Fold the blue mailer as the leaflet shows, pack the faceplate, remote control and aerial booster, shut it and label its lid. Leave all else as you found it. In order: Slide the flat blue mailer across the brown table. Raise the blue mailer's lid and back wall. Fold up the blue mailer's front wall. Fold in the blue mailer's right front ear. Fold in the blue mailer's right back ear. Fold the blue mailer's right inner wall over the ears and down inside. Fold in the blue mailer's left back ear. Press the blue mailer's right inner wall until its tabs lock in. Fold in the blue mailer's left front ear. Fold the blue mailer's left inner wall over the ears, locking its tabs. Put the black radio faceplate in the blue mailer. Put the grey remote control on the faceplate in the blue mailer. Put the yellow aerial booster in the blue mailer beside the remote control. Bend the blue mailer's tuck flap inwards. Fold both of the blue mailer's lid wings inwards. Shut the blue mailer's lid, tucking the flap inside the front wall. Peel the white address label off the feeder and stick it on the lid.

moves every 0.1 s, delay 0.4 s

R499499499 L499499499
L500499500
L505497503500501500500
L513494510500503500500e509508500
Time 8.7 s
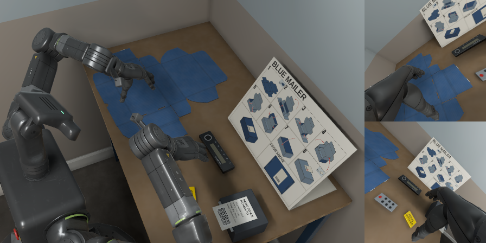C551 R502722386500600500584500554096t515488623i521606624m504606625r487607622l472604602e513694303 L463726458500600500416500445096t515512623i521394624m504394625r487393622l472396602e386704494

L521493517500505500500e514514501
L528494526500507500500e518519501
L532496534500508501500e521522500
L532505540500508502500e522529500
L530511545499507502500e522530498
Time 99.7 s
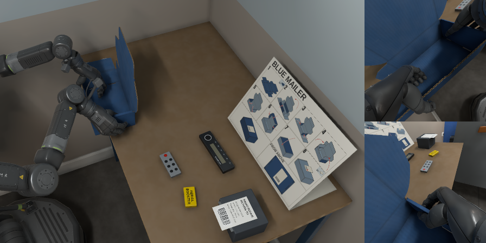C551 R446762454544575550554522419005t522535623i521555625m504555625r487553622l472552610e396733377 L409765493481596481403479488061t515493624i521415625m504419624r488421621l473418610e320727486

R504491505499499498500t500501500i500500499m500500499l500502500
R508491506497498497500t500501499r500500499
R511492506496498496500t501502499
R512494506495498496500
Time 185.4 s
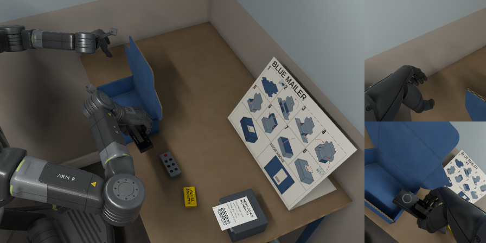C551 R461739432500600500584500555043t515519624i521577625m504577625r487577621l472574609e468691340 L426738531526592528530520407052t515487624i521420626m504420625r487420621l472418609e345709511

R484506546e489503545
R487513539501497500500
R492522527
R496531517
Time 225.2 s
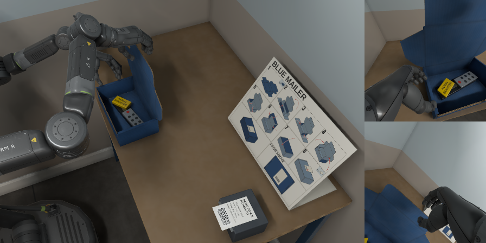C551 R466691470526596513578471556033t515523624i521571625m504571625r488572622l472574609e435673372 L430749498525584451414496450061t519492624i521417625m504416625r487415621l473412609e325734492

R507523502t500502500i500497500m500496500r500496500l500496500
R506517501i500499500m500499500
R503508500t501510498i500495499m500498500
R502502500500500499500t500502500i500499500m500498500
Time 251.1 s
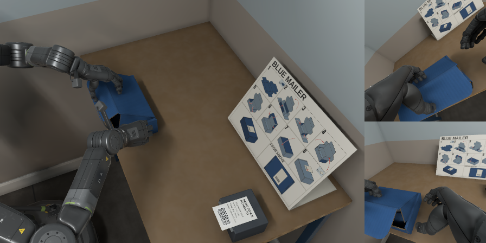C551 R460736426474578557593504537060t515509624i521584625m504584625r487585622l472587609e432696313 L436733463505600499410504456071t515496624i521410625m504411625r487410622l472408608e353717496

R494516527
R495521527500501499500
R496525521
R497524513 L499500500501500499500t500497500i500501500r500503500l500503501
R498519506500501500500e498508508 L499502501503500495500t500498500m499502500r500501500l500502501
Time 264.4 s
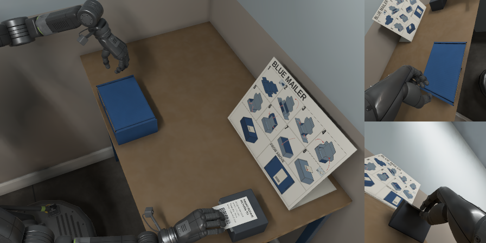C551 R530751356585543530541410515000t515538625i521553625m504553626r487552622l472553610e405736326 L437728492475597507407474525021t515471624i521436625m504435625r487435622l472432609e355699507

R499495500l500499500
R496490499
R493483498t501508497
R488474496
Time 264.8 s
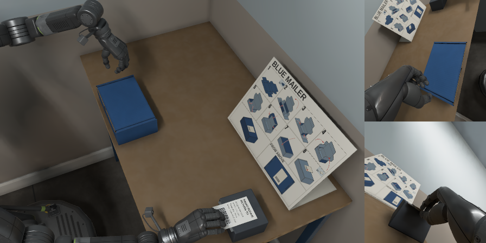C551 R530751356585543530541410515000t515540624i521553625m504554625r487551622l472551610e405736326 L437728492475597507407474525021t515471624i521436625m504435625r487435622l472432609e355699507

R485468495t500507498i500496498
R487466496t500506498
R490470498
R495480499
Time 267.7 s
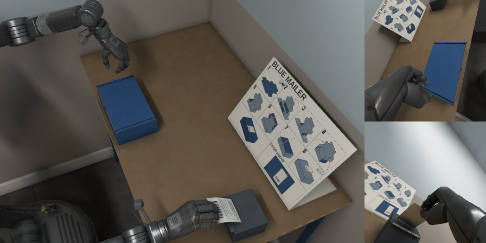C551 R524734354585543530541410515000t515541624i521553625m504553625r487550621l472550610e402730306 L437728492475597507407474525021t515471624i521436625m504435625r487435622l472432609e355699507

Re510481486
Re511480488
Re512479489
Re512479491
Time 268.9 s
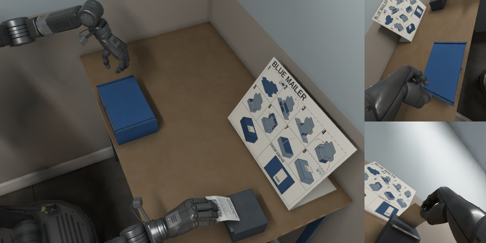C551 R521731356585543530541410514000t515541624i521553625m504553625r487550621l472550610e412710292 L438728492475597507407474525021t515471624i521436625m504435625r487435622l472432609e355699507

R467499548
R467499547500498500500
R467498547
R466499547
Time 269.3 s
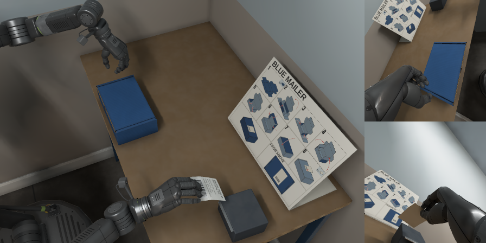C551 R510727370585543530541410514000t515541624i521553625m504553625r487550621l472550610e410711292 L437728492475597507407474525021t515471624i521436625m504435625r487435622l472432609e355699507

R467499547500499500500e503517526
R466499547
R467498546500498499500
R466499547
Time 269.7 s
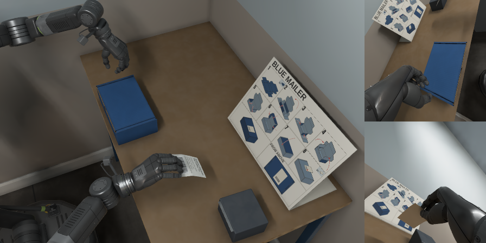C551 R495727391584544532541410515000t515541624i521553625m504553625r487550621l472550610e410720301 L437728492475597507407474525021t515471624i521436625m504435625r487435622l472432609e355699507

R467499547
R467499547500499500500
R467499546e497514539
R467499546500498500500
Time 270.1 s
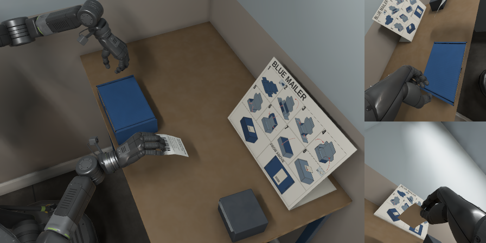C551 R483727408584543533540410516000t515541624i521553625m504553625r487550621l472550610e411726310 L437728492475597507407474525021t515471624i521436625m504435625r487435622l472432609e355699507

R467499546
R467500546
R466499547500499500500e493506545
R466499546t500506498i500495499m501496498l500499500e495501544
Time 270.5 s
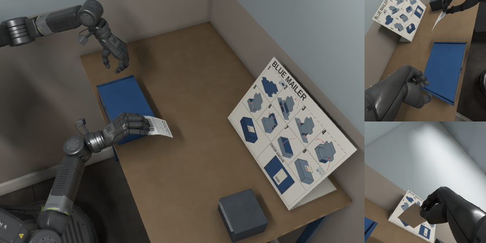C551 R470727427583543534540410517000t515541624i521553625m504553625r487550621l472550610e409733326 L437728492475597507407474525021t515471624i521436625m504435625r487435622l472432609e355699507

R467498545500498500500e492500544
R470499542e487501541
R475499534e488500534
R482499523
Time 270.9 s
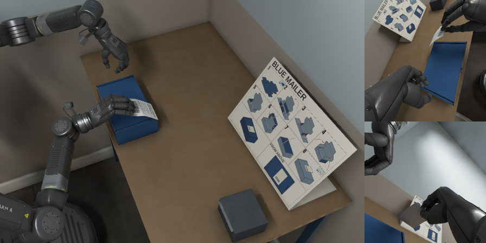C551 R456727446583543535540410517000t515541624i521553625m504553625r487550621l472550610e405737343 L437728492475597507407474525021t515471624i521436625m504435625r487435622l472432609e355699507

R491499510
R497499502
hold
hold
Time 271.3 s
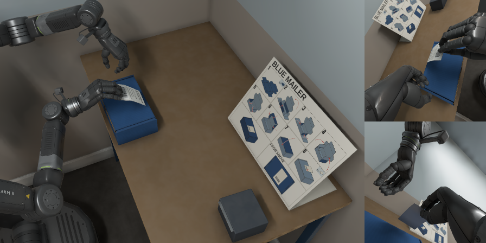C551 R445727463582543536539410518000t515541624i521553625m505552625r487550621l472549610e401737360 L437728492475597507407474525021t515471624i521436625m504435625r487435622l472432609e355699507

hold
hold
hold
R500499497
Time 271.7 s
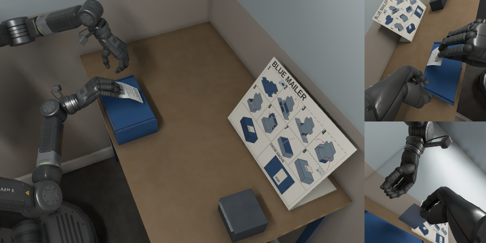C551 R444727464582543536540410518000t515541624i521553625m505552625r487550621l472549610e400737363 L437728492475597507407474525021t515471624i521436625m504435625r487435622l472432609e355699507

hold
hold
hold
R500505498500499500500
R500512497500498500500 L500499498
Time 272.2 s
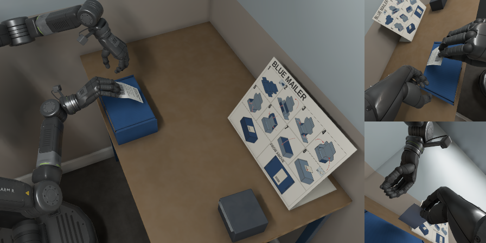C551 R444727464582543537540410518000t515541624i521553625m505552625r487550621l472549610e400737363 L437728492475597507407474525021t515471624i521436625m504435625r487435622l472432609e355699507

R499519496501499499500 L503501495500500501500
R495522496502500497500 L508504489
R492521495502500495500t501507497 L519511477501500503500
R490519495502500495500 L528518466502501505500
R492517495502500495500 L534522459502501506500
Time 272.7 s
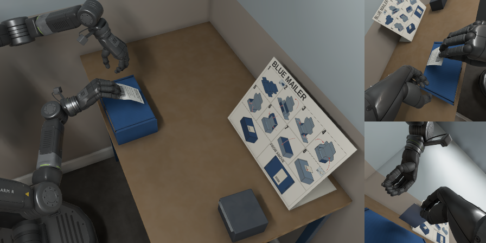C551 R444729464582544538539410519000t515541624i521553625m505552625r487550621l472549610e400738361 L437728492475597507407474525021t515471624i521436625m504435625r487435622l472432609e355699507

R493516496503500495500 L533523459502500506500
R494514496502500495500m500498499 L527522466502500504500
R495511497502500497500e500500501 L518520477502500503500
R496507498501500498500 L508517489
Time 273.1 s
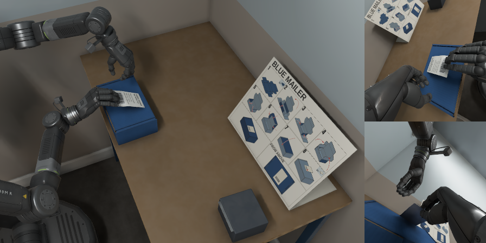C551 R441739462584537539534407516000t515541624i521552625m505552625r487550621l472549610e396740360 L446734483470595508409469526021t515471624i521436625m504435625r487435622l472432609e368699497

R498503499 L502515495
L499513499
L499510499
L499506500
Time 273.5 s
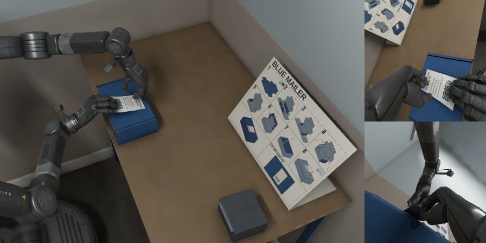C551 R439744461586532540529405513000t515541624i521552625m504552625r487550621l472549610e395740360 L456742472464593510411462525021t515471624i521436625m504435625r487435622l472432609e376699487

Rt500505499i500497499 Li500496501
Rt500502500i500499500m500499500 Li500495502m500497502
Rt500499500i500501500m500501500r500501500l500501500 Li500494502
Rt500499500i500501500m500501500r500502500l500502500 Lm499496502
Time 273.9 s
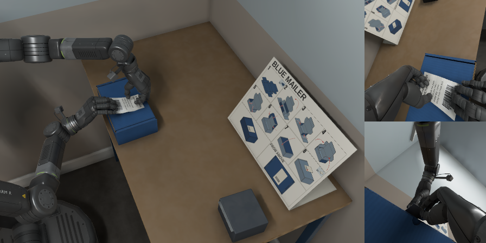C551 R439745461586531540528405513000t515541624i521552625m504552625r487550621l472549610e396740360 L457747470464593510411463525019t515471624i521438624m504437624r487435622l472432609e377701485

Rt500498500i500502500m500502500r500503500l500503500 Li500493502
Rt500498500i500502500m500502500 Li501492502m499495502
Li501491502
Lm500494502
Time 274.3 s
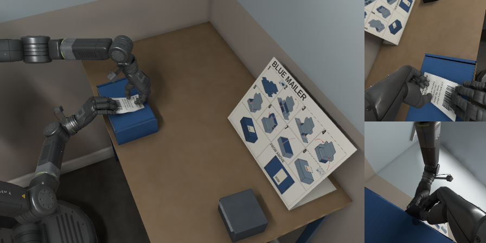C551 R439745461586531540528405513000t515540624i521553626m504553625r487550621l472549610e396740360 L457747470465593510410463525018t515471624i521439624m504438624r487435622l472432609e377701485

Rt500498500i500502500m500502500r500501500l500501500 Li501490503m500494503
Rt500496499i500503500m500503500r500503500l500503500 Li501490503m500494503
Rt500496499 Li500489503m500494503
Rt500497499 Li500489502
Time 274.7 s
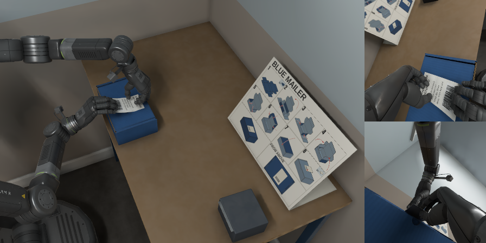C551 R439745461586531540528405513002t515538624i521555625m504555625r487553621l472552610e396740360 L457747470465593510410463525018t515471624i521439624m504437624r487435622l472432609e377701485

Rt500497500i500504500m500503500r500504500l500504500 Li500488502m500494502
Rt500496500i500504500m500504500r500507500l500507500 Lm500493502
Rt499496500l501507500 Li500488502
Rt499496500i500502500l500506500 Li500487502
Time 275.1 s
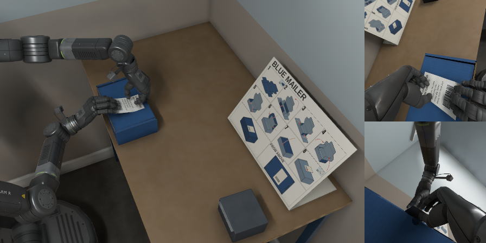C551 R439745461586531540528405513009t515534624i521557625m504558625r487555621l473555610e396740360 L457747470465593510410463525019t515471624i521438625m504436625r487435622l472432609e377701485

R499500499m500501500r500502500l500504500
R495501497t499496501
R490501495 Li501487501
R481501491
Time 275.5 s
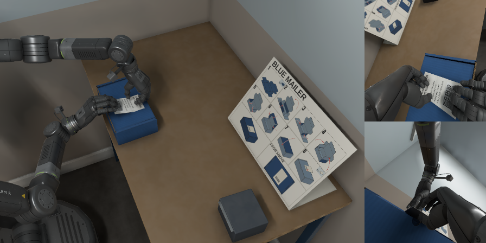C551 R439745461586531540528405513016t515531623i521562625m504562625r487562621l473562610e396740360 L457746470465593510410463525020t515471624i521437625m504436625r487435622l472432609e377701485

R472501487t499496500i500501500m500501500r500501500l500501500 L498504500i501486502m499493502
R472500484 L497497500
R476498485t500497500i500504500m500504500r500503500l500503500 L496491499
R485496485t501500500i500503500e498503487 L488490495
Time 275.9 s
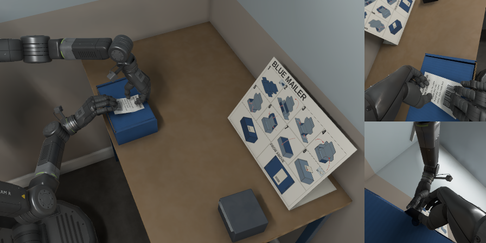C551 R438744460586531540528405513018t515530624i521562625m504562625r487563621l473565610e394741359 L457747470464593510411463525020t515471624i521436625m504436625r487435622l472432609e377701485

R491495486t501500500i500504500m500504500r500504500l500504500 L479492490i500497500m500503499
R495495486t501499500i500503500m500503500r500504500l499504500 L475498489i499509499m501505498
R495494486t500498500i500503500m500503500 L480504491i499511498m501505498
R497494486t500496500i500504500m500504500r500504500l500504500 L488509495i500509499
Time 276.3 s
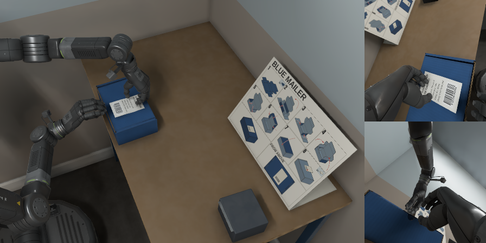C551 R428745455586531540528405513023t514526624i521564625m504564625r487564621l473566610e391744354 L456745471464593510411463525028t515471624i521427627m503430627r487435622l472432609e377700485

R498494486t500498500 L496511497i500504499
R498495486t500495500i500505500m500505500r500505500l500505500 L500508499
R498494486t500498500i500502500m500502500r500502500l500502500 L500503499
R497494486t500494500i500505500m500505500r500505500l500505500 L498497500i500498501
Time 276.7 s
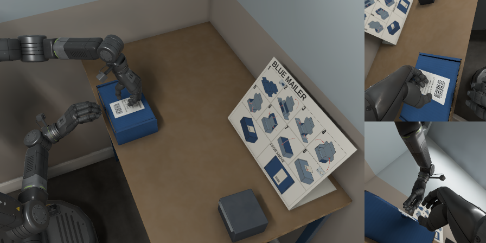C551 R425743449586531540528405513029t515525624i521569625m504569625r487569621l472571610e391745348 L447745467464593510411463525023t515472624i521433626m504434625r487435622l472432609e370705490

R497494487t500497500i500502500m500502500r500502500l500502500 L497492500m500499501
R497495487t500494500i500506500m500506500r500506500l500506499 L492488497i500498501
R497495487t500498500i500502500m500502500r500502500l500502499 L486487493e493498509
R497494486t500494500i500506500m500506500r500506500l500506500 L478492489
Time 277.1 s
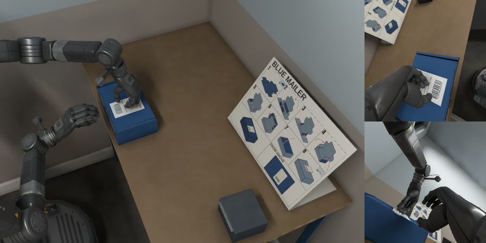C551 R424741444586531540528405513037t515521624i521573625m504573625r487574621l473576610e392745344 L447747466464593510411463525020t515472624i521437624m504436624r487435622l472432609e370706490

R497494486t500498500i500502500m500502500r500502500l500502500 L474498488i500501500
R497494486t500493500i500507500m500507500r500507500l500506500e504497488 L481508492
R497495487t500498500i500502500m500502500r500502500l500501500 L492513497
R497494487t500493500i500506500m500506500r500506500l500506500 L499512499
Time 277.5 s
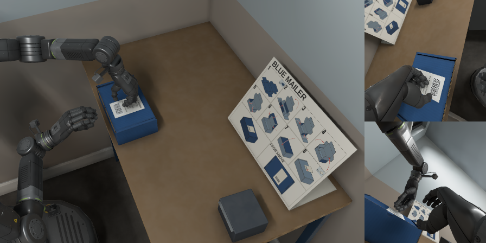C551 R423739439586531540528405513047t515516624i521578625m504578625r487579621l473581609e392745338 L444743465464593510411463525021t515471624i521435626m504435625r487435622l472432609e367706493

R498495487t500498500i500501500m500501500r500502500l500501500 L500506499
R497495487t500493500i500506500m500506500r500506500l501502500
R498496489m500505500l500503499 L499498499i500498500
R498496493l499506498 L498490500i500497500
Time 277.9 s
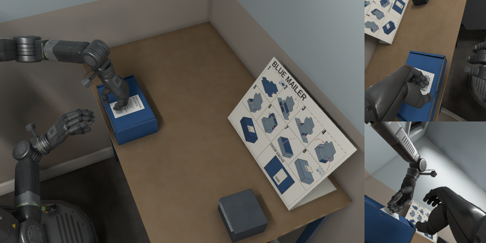C551 R422737433586531540528405513058t515511624i521584625m504584625r487584621l473586609e393744333 L437747462464593510411462525021t515471624i521435626m504435625r487435622l472432609e364709494

L497480500i500497500m500499500r500499500
L492472503i500499500
R499499499 L486471505t500503500i500497500m500497500r500497500l500497500
L481475507i500498500
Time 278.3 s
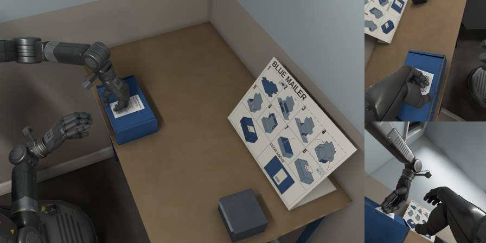C551 R422735429586531540528405513069t515505624i522589626m504589625r487589621l473589609e393743329 L438747462464593510411462525020t515471624i521437625m504436625r487435622l472432609e364709494

L479481507t500503500i500498500m500497500r500497500
L479485508t500504500i500497500m500496500r500496500l500496500
L479486508t500503500m500497500r500497500l500497500
L480486507t500505500i500495500m500495500r500495500l500495500
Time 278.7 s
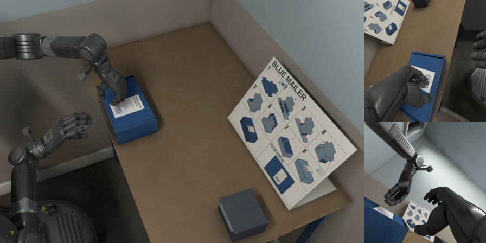C551 R422735428586531540528405513072t515503624i522590625m504590625r487590621l473591609e393743329 L435738463464593510411463525023t515472624i521434625m504434625r487434622l472432609e363706497

L479486507t500502500i500497500m500498500r500498500l500498500
L480486507t500505500i500495500m500495500r500495500l500495500
L480486507t500502500i500498500m500498500r500498500l500498500
L480486507t501506500i500494500m500494500r500494500l500494500e485489515
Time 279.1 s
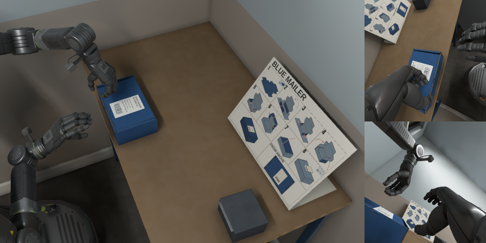C551 R422735428586531540528405513072t515503624i522590625m504590625r487590621l473591609e393743329 L426731467464593510411463525031t515476624i521430625m504430625r487429622l472427609e358705502

L480487507t501502500i500498500m500498500r500498500l500498500e484484518
L483488506t500505500i500495500m500495500r500495500l500495500e487486514
L487492504i500497500
R500499499 L494494501t500503500
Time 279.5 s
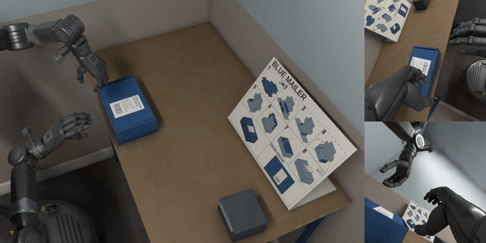C551 R422735428586531540528405513072t515503624i522590625m504590625r487590621l473591609e393743329 L418726470464593510411463525040t514481624i521425625m504425625r487425622l472423610e353704506

hold
hold
hold
hold
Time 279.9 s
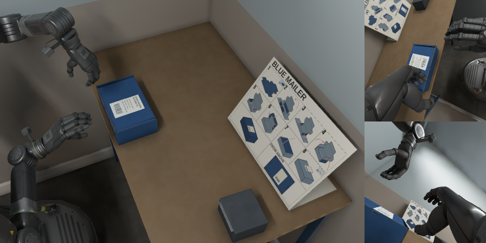C551 R421735428586531540528405513072t515503624i522590625m504590625r487590621l473591609e393743329 L411722472464593510411463525050t515485624i521420625m504420625r487420622l472418610e347699511

hold
hold
hold
hold
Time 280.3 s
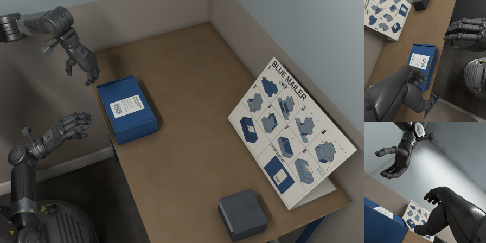C551 R422735428586531540528405513072t515503624i522590625m504590625r487590621l473591609e393743329 L411721472464593510411462525052t515486624i521420625m504419625r487419622l472417610e347699512

hold
hold
hold
hold
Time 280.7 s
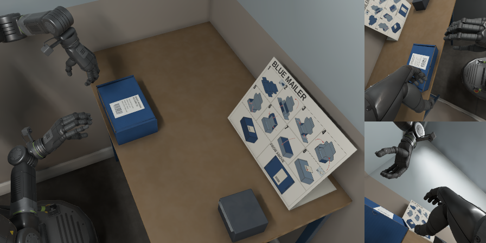C551 R422735428586531540528405513072t515503624i522590625m504590625r487590621l473591609e393743329 L411721472464593510411462525052t515486624i521420625m504419625r487419622l472417610e347699512

hold
hold
hold
hold
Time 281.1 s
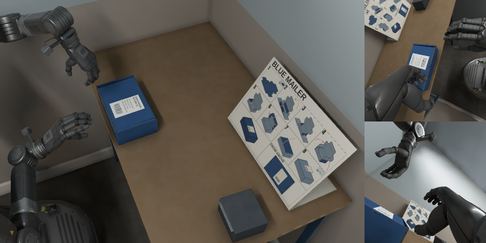C551 R422735428586531540528405513072t515503624i522590625m504590625r487590621l473591609e393743329 L411721472464593510411462525052t515486624i521420625m504419625r487419622l472417610e347699512

done
